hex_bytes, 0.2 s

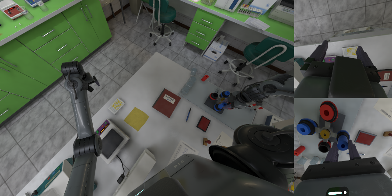R 541 649 203, -2 100 1, -16 0 -99, 33. L -379 585 304, -16 98 7, 84 10 53, 94. Camera 813, 0 93 36, 100 0 0

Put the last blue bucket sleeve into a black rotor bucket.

7FF7FC8BF7F68257FEC08800800800800800800000
